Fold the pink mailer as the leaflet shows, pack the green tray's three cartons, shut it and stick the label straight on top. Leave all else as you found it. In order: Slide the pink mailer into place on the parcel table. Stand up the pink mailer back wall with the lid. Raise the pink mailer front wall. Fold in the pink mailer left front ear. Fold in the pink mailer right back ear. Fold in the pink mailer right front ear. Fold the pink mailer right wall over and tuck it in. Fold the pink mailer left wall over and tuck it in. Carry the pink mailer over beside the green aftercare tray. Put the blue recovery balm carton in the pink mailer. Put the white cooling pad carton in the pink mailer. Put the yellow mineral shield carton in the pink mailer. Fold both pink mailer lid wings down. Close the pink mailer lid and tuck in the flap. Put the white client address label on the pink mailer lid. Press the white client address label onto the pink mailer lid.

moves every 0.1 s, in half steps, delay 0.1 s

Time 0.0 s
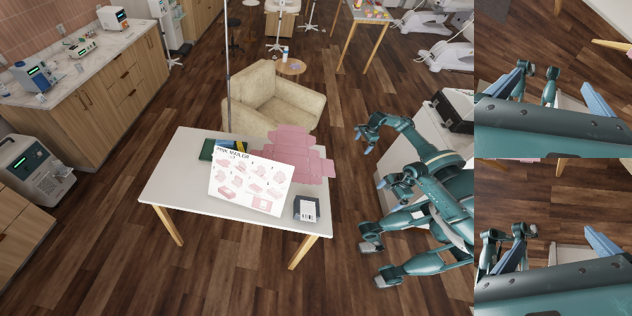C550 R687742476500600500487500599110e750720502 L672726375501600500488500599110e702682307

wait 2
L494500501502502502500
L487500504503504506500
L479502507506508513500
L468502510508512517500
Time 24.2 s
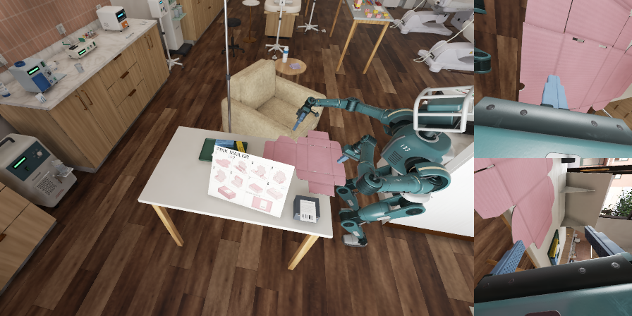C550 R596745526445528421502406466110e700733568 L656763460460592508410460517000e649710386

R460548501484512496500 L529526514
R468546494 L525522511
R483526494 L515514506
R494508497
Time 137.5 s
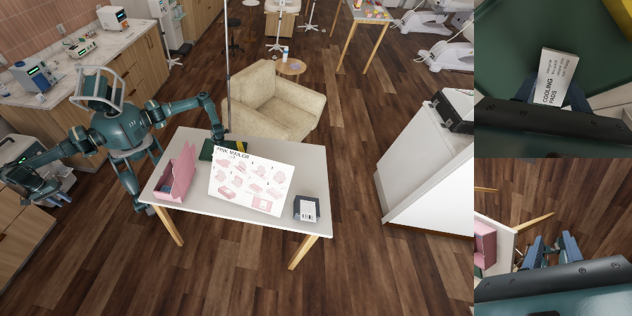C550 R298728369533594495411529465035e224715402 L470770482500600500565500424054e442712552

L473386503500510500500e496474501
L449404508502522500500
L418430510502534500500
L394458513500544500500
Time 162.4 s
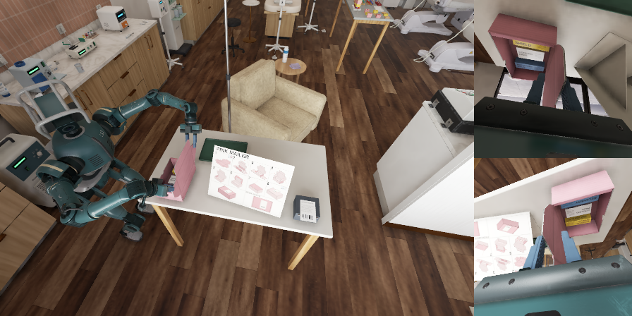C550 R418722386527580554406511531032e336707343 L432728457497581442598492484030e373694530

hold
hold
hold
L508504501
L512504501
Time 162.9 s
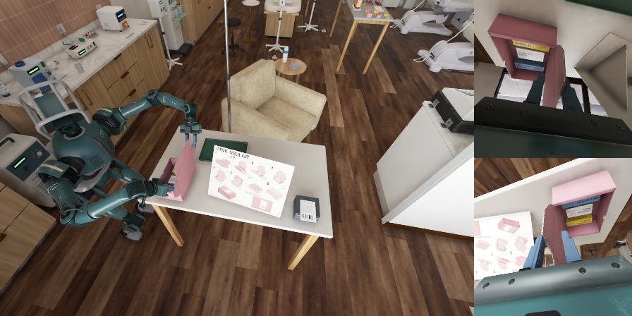C550 R418722386528580553406512531032e336707343 L432729457497581442598493484030e373694531

hold
hold
hold
R499538506500496514513
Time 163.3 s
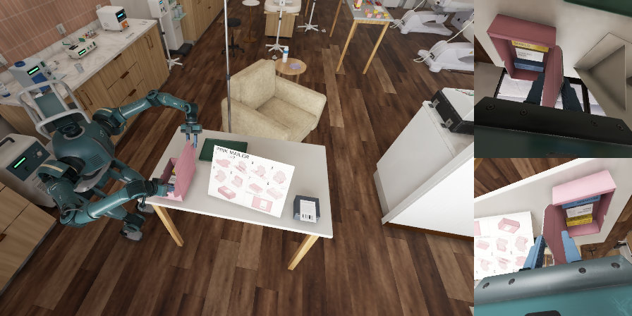C550 R418722386528580553406512531032e336707343 L433729457497581442598493484030e373695530

R495522495
R494506485
R490492483
R493488489500498504500
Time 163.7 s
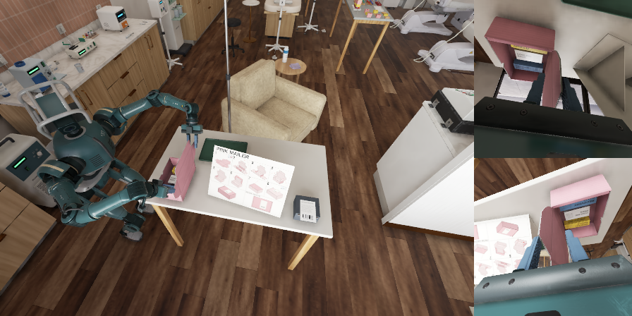C550 R417722384524581554405508530045e336707344 L434729458496581442598493484030e373695530

R497492496 L500500500
hold
hold
R509504511500492502495 L500502502
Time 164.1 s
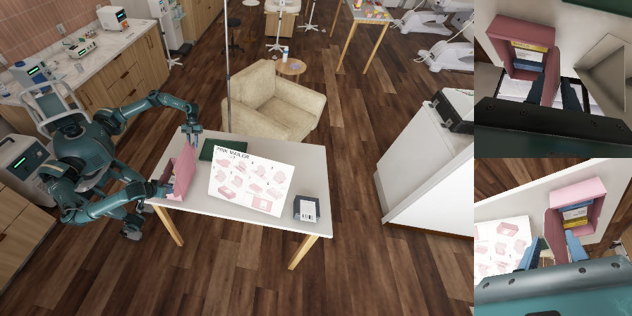C550 R417721383523581554405507529045e336706344 L434729457496581442598493484030e373695530

R515510522500486504500 L499502506500500502500
R515520524500490502500 L501502510
R510528519 L501500508500498502500
R506530519 L499500506
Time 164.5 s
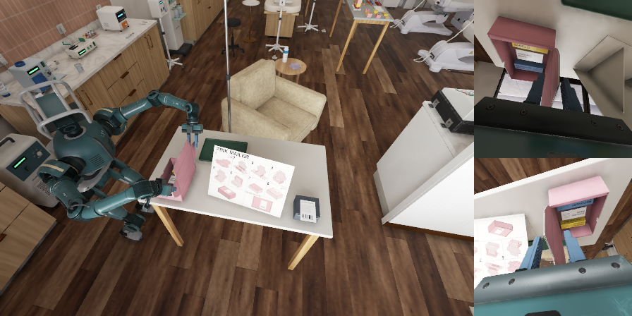C550 R419724387518582555403506523040e340706348 L434729459496581442599494484030e373695530

R506528519 L501500506
R504518513
L500500502502500500500
hold
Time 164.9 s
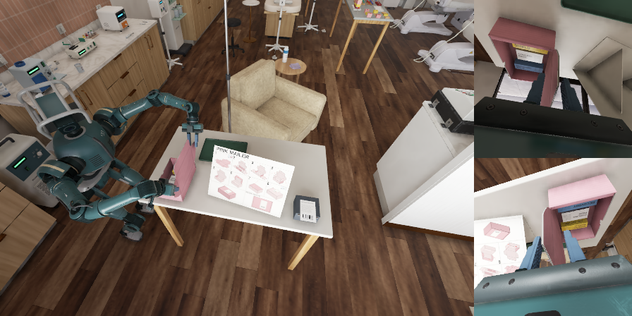C550 R420729390518582555403506523040e341709349 L434729460496581442599494485030e373695531

hold
L500502500
hold
L498500500
L494500499
hold
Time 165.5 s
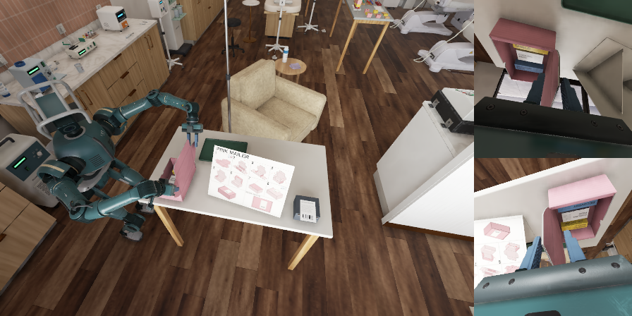C550 R420729390518582555403506523040e341709349 L434729460495582443599495484030e373695531

hold
hold
R500500500500500500460 L500500498500500500470
hold
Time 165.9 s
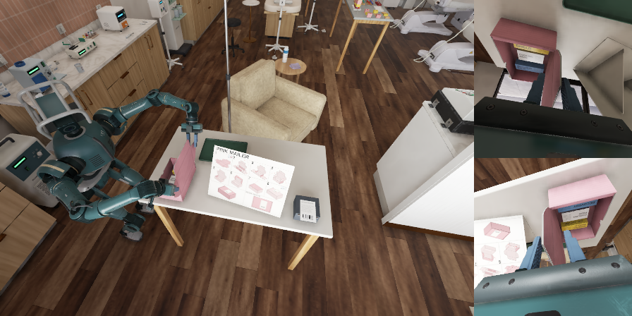C550 R420729390518582555403506523040e341709349 L433729460496582443599494485030e373695532

hold
hold
hold
hold
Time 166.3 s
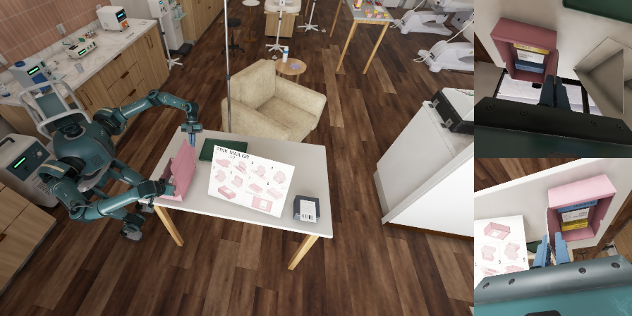C550 R420729390518582555403506523005e341709349 L433729460495582443599495484003e373695531

hold
hold
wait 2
R494502501500518498500 L494502501498480498500e484488530
R488502502502538496500 L486502500497462496500
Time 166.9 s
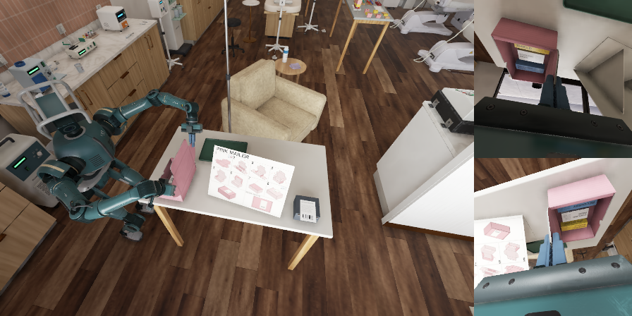C550 R420729390519582555403506525002e341709349 L433729460496582443599495486002e373695531

R481502506503544494500 L482504500495456495500
R485502506503546494500 L484504498494454497500
R487502508504546497500 L484502496494454497500
R487502510504544499500 L484502496494456499500e469466522
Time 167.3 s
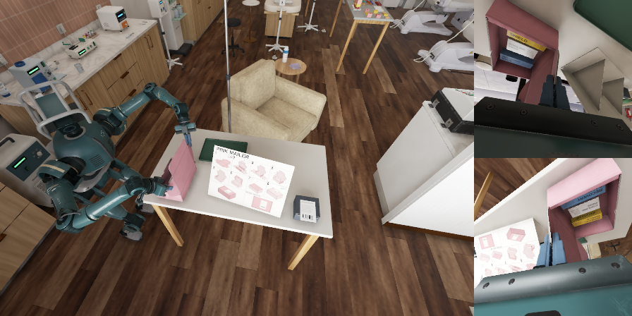C550 R417729391539579546417509555002e332711338 L429729460519580442598492520002e366690543

R487502510504546499500 L485502494496456500500
R488502513504546497500 L485502494496454500500
R490502513504544497500e489480495 L487502492496454500500
R490502513504544499500 L487502490496456500500e486466486
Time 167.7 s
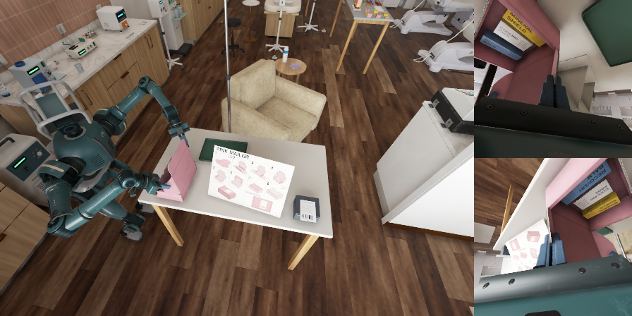C550 R414729393555577532441508581002e326709334 L426730459539577449585492553002e359682546

R492502515504544497500 L487502490496456500500e496482485
R494502515504544497500 L489502489496456500500e504488482
R496502516504544497500 L490502487496456501500e507486473
R496502518504544497500 L490502485494456501500e505476462
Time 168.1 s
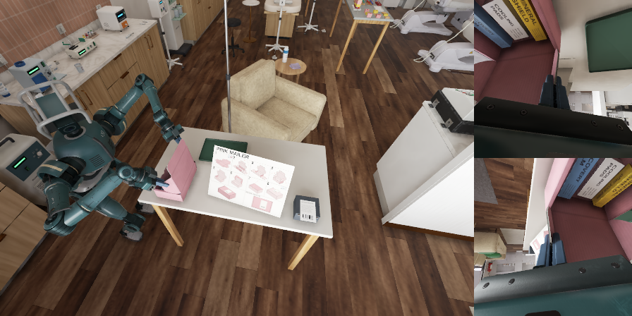C550 R412730396565575515472506596002e326705334 L423730457555574462562494578002e357677544

R498502518504544497500 L492502485494456499500
R498500518504544497500 L492502485494456501500
R500500518504544497500 L494502483494456501500
R500500518504544497500 L494502483494456501500
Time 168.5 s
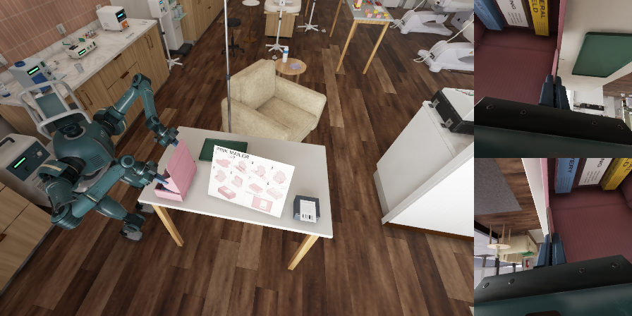C550 R411730399568573494506502600002e331702340 L421731454566573479532499595002e358671534

R502500518505540495500 L494502483494458499500
R500502518503536490500 L492504485495462495500
R488510515499522478500 L483512492492478481500
R474518513495508463500 L472522499492492467500e508504485
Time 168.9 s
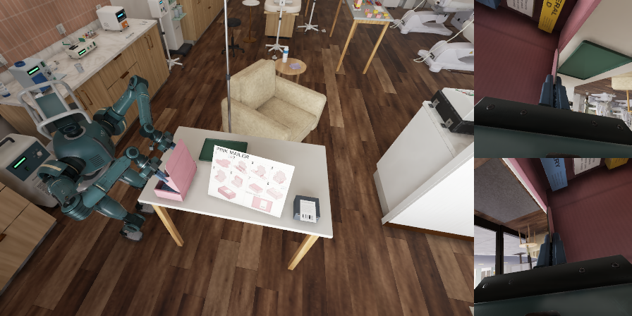C550 R411731402568570477536496593002e339700349 L420731452572569496502503600002e359667522

R468526510491500457500 L468528500493498459500e516514486
R470530510491498457500 L470530500493500459500
R473532509489496456500 L472534500495502457500
R475534507487494458500e511512509 L476534501497506459500e536538456
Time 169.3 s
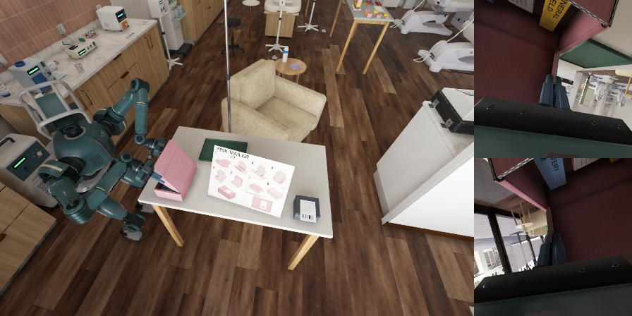C550 R404736404586543472535490593002e339704347 L413737453590543494502510599002e361669518

R481530506488492466500e510484517 L482530500500508464500e540548469
R487526510489490476500e515434544 L488524500503508472500e532544474
R489518505492492483500e512406562 L490516499502506480500
R494510501495496493500e505436543 L495508495503504490500
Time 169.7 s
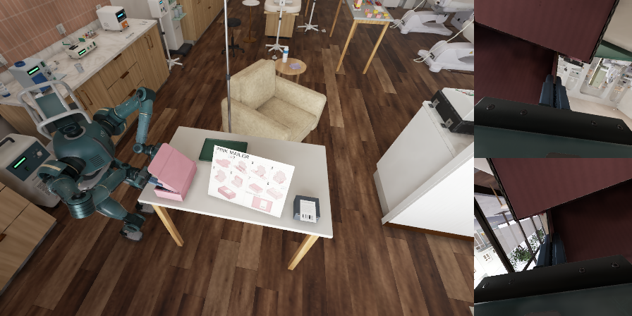C550 R400742404595518473529490595002e341700351 L409743454598518489509510599002e369677511

hold
hold
hold
R501502504498498500540
R501502504498498500540
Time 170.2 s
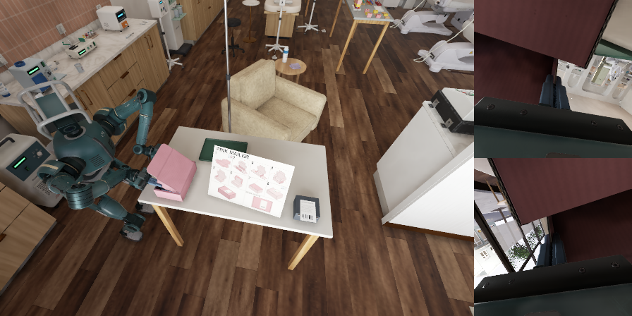C550 R400743404595516473528491595002e341692357 L409744454598516488510510599002e369679509

R502500502500498502540
R502498500500500502540
R502498498498500500540
R502500500498500500532
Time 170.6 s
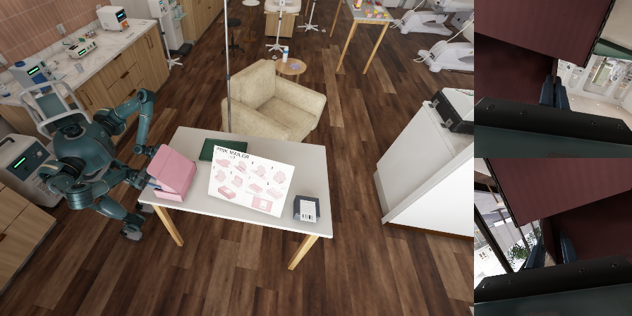C550 R400743404595516474527491596031e341692357 L409744454598517487511509599002e369679509

hold
hold
hold
hold
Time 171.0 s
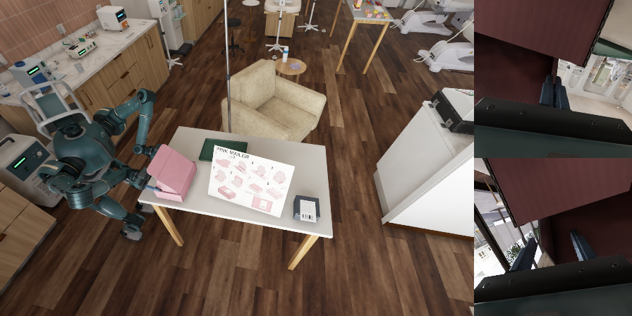C550 R400743405595516474527492596063e342692357 L409744453598517487511509599002e369679509

R490498501503500508500
R465494506506500531500
R448490510506500547500e463458475
R457490503499496540500e461460475
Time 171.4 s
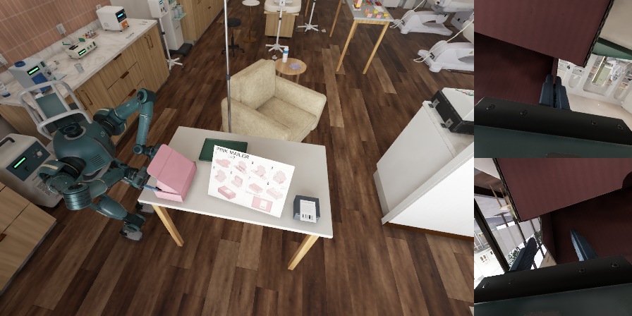C550 R397742405593526475528492596063e339690355 L409744453598517488511509599002e369679509

R472488484488488531500
R481482455470474529500
R486474438458464531500
R488470436453460534500
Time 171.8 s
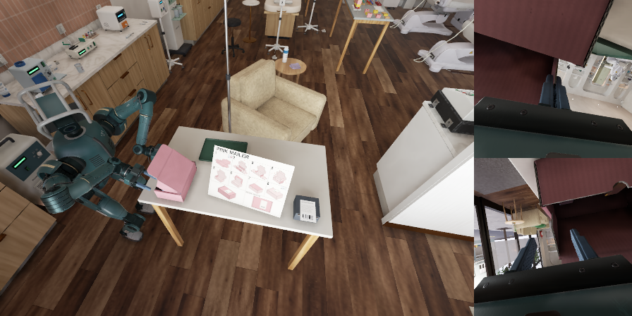C550 R389739402585548480519509598063e327682346 L409744453598517488511509599002e369679509

R494462449457460537500
R504452466463458542500
R512444483468458546500
R517438496470458547500
